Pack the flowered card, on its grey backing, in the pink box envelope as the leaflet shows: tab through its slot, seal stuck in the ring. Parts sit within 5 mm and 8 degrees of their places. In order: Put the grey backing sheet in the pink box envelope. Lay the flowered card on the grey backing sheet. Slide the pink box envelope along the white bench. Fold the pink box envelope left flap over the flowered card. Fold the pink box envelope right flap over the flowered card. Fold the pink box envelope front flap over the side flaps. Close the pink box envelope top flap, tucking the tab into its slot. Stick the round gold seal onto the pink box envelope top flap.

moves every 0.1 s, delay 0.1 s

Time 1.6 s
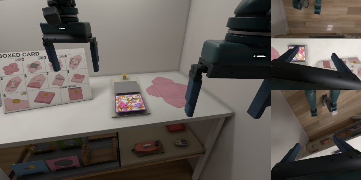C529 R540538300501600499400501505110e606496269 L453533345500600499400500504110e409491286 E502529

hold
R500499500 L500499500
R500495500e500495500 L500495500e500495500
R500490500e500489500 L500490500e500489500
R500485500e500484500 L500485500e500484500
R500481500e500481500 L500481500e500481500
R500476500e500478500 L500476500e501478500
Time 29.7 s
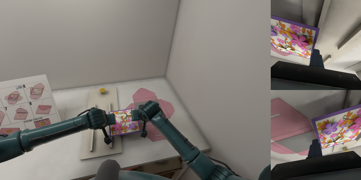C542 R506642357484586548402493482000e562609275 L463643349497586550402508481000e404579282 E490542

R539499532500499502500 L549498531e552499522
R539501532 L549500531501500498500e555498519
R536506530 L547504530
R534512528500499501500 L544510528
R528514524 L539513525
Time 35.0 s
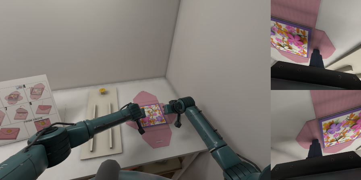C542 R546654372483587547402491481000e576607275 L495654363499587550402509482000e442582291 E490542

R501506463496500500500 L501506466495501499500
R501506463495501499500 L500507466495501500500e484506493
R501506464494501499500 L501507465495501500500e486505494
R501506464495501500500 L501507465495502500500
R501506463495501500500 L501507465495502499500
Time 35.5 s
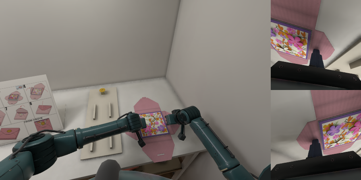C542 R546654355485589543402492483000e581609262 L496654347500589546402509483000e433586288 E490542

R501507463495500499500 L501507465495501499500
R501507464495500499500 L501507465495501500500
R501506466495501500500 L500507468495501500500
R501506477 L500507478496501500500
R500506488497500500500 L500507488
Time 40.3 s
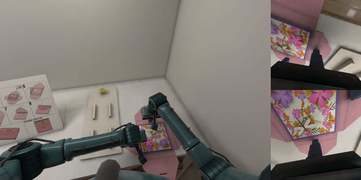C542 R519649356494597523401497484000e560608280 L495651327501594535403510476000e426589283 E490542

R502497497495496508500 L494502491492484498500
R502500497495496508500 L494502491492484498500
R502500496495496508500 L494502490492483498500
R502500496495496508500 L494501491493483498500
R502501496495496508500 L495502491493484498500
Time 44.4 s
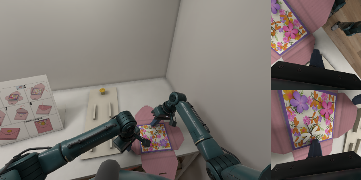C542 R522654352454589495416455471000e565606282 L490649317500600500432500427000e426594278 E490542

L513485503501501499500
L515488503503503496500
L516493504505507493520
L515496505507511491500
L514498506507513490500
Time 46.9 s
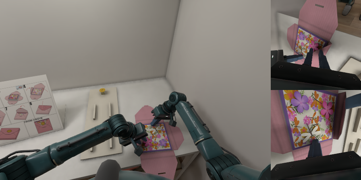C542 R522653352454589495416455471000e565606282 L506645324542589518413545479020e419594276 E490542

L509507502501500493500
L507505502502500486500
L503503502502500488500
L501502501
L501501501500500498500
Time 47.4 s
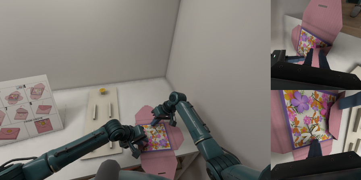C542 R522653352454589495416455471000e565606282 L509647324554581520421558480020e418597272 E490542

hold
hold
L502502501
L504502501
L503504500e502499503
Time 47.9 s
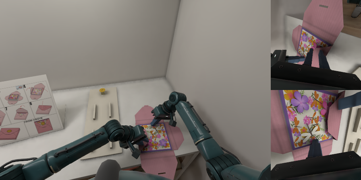C542 R522653352454589495416455471000e565606282 L509648324555581520421559480020e418597272 E490542

R500506496 L500506500
R500494498
R502483500500501499500 L499505500
R510484504500506497500
R519494504499512493500
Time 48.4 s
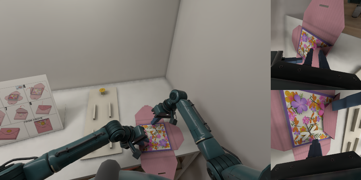C542 R522649352455589496415456472000e565606282 L510648324556581520422559480020e418597272 E490542

R523502504498516491500
R524503504498517491500
R524503504498516490500
R524503504498516490500
R524502504498516490500
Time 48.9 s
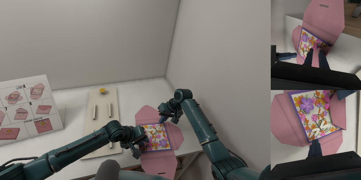C542 R534649353470595503405470499000e568606280 L510648324556581520422559480020e418597272 E490542

R525502504498516491500
R525502504498516491500
R524503503498515490500
R524502503498516490500
R524503502498516490500
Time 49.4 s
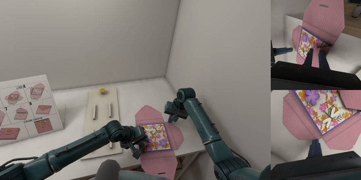C542 R547650355488599506405487527000e570606280 L510648324556581520422559480020e418597272 E490542

R523507502499515491500
R520512501499513492500
R512514500499508495500
R504513500
R500509500
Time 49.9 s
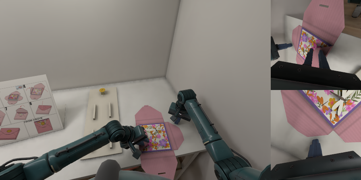C542 R556655356502600505412500547000e570606280 L510648324556581520422559480020e418597272 E490542

R500506500500500500500
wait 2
R498503495 L499507499
R497501491 L498510499
R497501490 L498510498
R497502494
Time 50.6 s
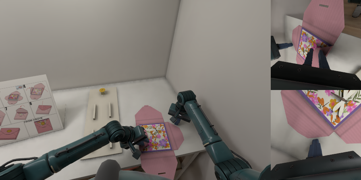C542 R556655354503600505412500548000e570607279 L510648324556580520422559481019e418597272 E490542

R498500497 L498510499
R498497498
R499497501
R500499504
R500502504
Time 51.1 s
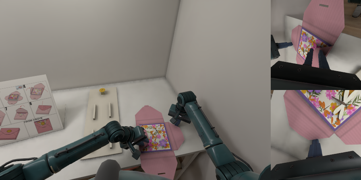C542 R556654353503600505412500548000e571607278 L510649324556580520422560481019e418597272 E490542

R500503501
R499503498
R498502496
R498499497500501500500
R498497497499503500500
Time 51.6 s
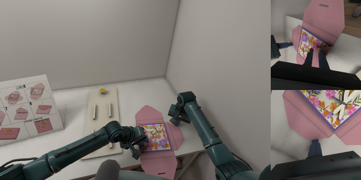C542 R556655353503600505412500548000e571607278 L510649324556580520422560481019e418597272 E490542

R497494498498507501500
R496491498496511502500
R495490498496515503500
R494491499497517503500
R493490499498514502500
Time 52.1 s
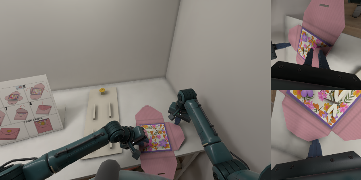C542 R555651352502600502420500561000e568607279 L510649324556580520422560481019e418597272 E490542

R491487499498510501500
R488486499499504501500
R486486499500498501500
R486490498502492504500
R487494498503487508520
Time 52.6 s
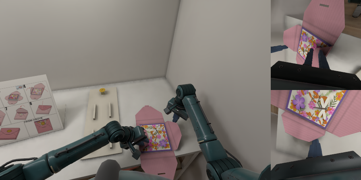C542 R551644352500600500429500571000e564607280 L510649324556580520422560481019e418597272 E490542

R489498496504485510500
R489498496504484510500
R490499495504484509500
R491499494504484508500
R490499493504484508500
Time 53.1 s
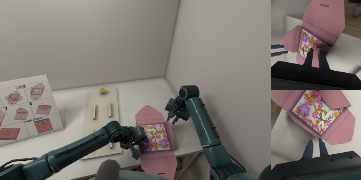C542 R544642350484599505415483549020e567608276 L510649324556580520422560481019e418597272 E490542

R488499493504484508500
R484501494505484508500
R481503495505484508500
R478504495505484509500
R478506496506485509500
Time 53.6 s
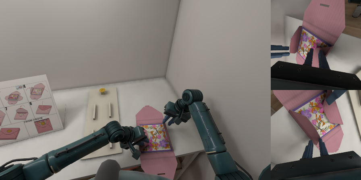C542 R537642347468594508408467521020e569610272 L510649324556580520422560481019e418597272 E490542

R479509497506487507500
R481513498504490505500
R485517499502494503500
R489519499
R495508500
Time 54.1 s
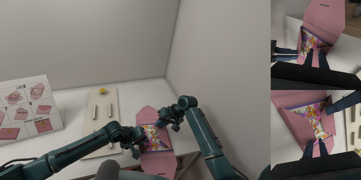C542 R527647345456590507410456499020e567611269 L510649324556580520422560481019e418597272 E490542

R502494500
R513485502
R520485503
R521490504
R518498503 L498510499499500502500
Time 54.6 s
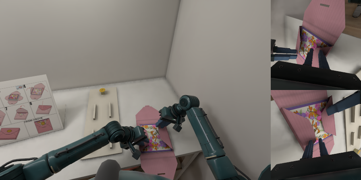C542 R530644345456589507410456499020e569610269 L510649324556580520422560481019e418597272 E490542

R516505503
R515510502500500500500
R506511502
R495509501
R490508500500500496500
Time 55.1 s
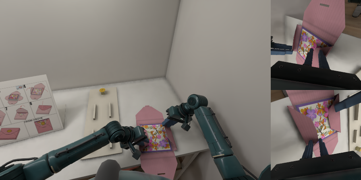C542 R537646346455589507411455498021e573610269 L510649324556580520422559481019e418597272 E490542

R490509500500500494500
R494507500501500495500
hold
R499502501500500499500
hold
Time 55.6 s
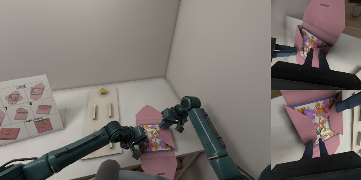C542 R534648346461592508408461498020e571610269 L510649324556580520422559481019e418597272 E490542

R500501501
hold
hold
hold
R500501501
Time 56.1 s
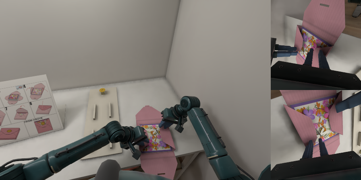C542 R534648346462592508408462498020e571610270 L510649324556580520422559481019e418597272 E490542

R496501501499500498500
R493500500498500496513
R490500500498499495500
R490500500498498494524
R490501500497497494500
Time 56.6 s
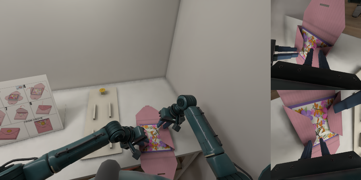C542 R531648345466594506406466498031e569610271 L510649324556580520422559481019e418597272 E490542

R490501499497497494518
R491501499497498493500
R492502500497498492516
R492502500497498492500
R492502500498497492517
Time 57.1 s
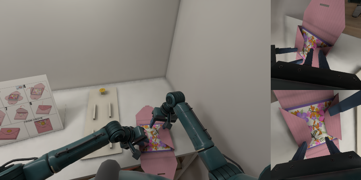C542 R527648345478598500403478496066e565609277 L510649324556580520422559481019e418597272 E490542

R492503499498497492500
R492503499497498492517
R492504499497498492500
R493505499497498492516
R496505499498499494500
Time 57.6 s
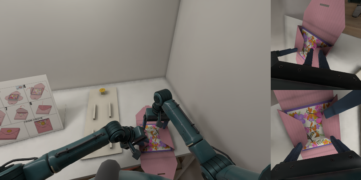C542 R522649344493600494401493492096e560607282 L510649324556580520422559481019e418597272 E490542

R499506500499500496500 L498507499499500501481
R500505500500500498500 L497497497
L499485493
L500485477501502498500
L498496459502505496500
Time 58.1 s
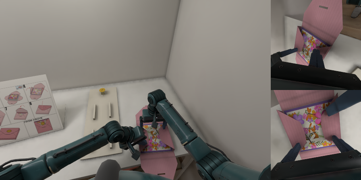C542 R521651344501600493400500491108e558606283 L509646323555581520421559480000e417597271 E490542

L497505448502506495500
L497507448502506495500e478506470
L497511448502506496500
L497517451502505496500
L499530462501503497500
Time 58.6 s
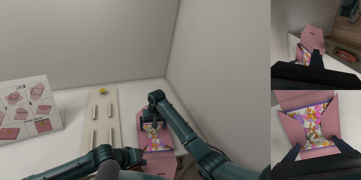C542 R521651344501600493400500491108e558606283 L508647298563576517424565490000e406600257 E490542

L501539475
L501530487500501500500
L500514495
hold
L500501500500500500500
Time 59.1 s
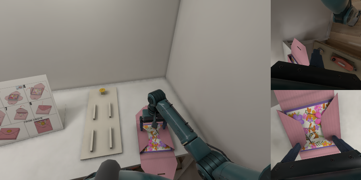C542 R521651344501600493400500491108e558606283 L508661286566574516426567494000e405604248 E490542

L500500501
hold
L501501502
R500504499 L507504505
R500505499 L513505509
L512498510
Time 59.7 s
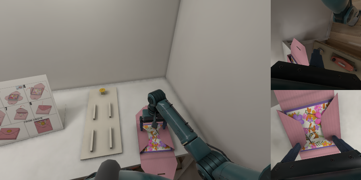C542 R521651344501600493400500491108e558606283 L509661286566574516426567494000e407604248 E490542

L507488509
L502477509500499500500e498496510
L501469511501499500500
L499467518
L499470523502498500500
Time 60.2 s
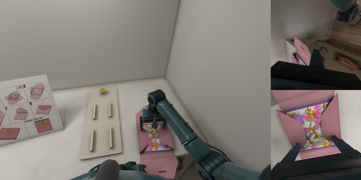C542 R521651344501600494400500491108e558606284 L512653291565574517426567493000e408603253 E490542

L498474528502498500500
L499479531502498500500
L498484534502498499500
L497489536503497499500
L497497537504496498500
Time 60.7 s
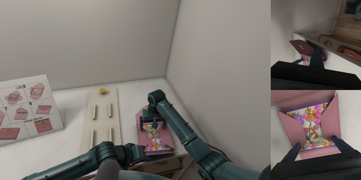C542 R521651344501600494400500490108e558606283 L511641305565573521426567493000e409600261 E490542

L498504536505495497500e505497509
L498515531505496497500
L498520525504497498500
L498520516
L498515507501498500500
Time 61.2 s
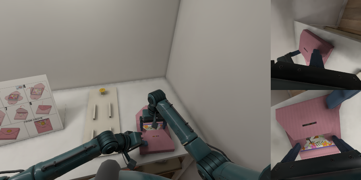C542 R521651344501600494400500491108e558606283 L510645321566568530430571494000e411599265 E490542

L499509502
L499505500
hold
hold
L499503498
L500503497
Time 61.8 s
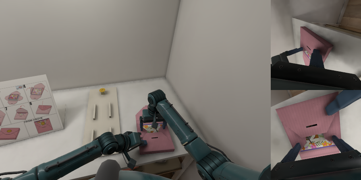C542 R521651344501600494400500491108e558606284 L510648323566567532430572494000e412599265 E490542

L499506496
R500503498 L499508496
R500497498
R501490501499501500460 L498508497
R503485513500504500460
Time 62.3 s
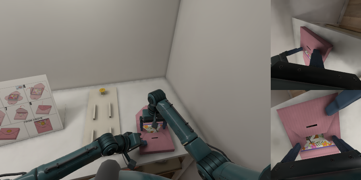C542 R521650343501600493400500491106e558606283 L510648323567567533431572494000e412600264 E490542

R506486527501508500460
R509493531502512500460
R512501530503514499460
R514504529503515499460
R515504529503516499460
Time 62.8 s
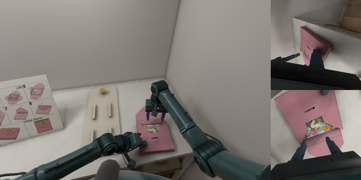C542 R526646357501600496400501509061e556602291 L510648323567567533431572494000e412600264 E490542

R515505528504516499460
R515505528504516499460
R515505528503515500461
R515505529503515500500
R515505528503516499500
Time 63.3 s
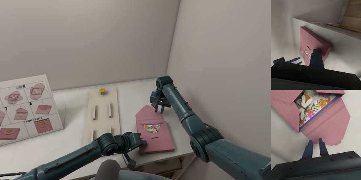C542 R534649371501600501407501537016e555596298 L510648323567567533431572494000e412600264 E490542

R514505527503515499500
R508511517503509499500
R502516506
R499516500
R499511500
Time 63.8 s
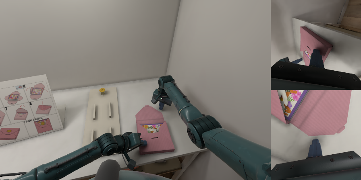C542 R538654380503600504415500553000e552589305 L510648323567567533431572494000e412600264 E490542

R500507500
hold
hold
R498503496
R497501493 L499508498
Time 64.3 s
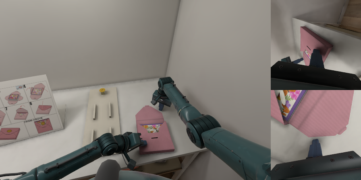C542 R538655380503600505415500552000e552589306 L510648323567567533431572494000e412600264 E490542

R496501492
R497501494
R498499497
R499497498
R500498500
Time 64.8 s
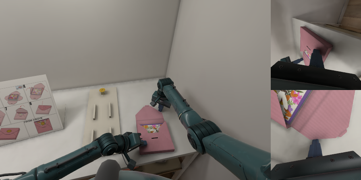C542 R537655378504600506415500552000e552592302 L510648323567567532431572494000e412600264 E490542

R501500503
R501502503499500501500
R500503501
R499503498
R498501496
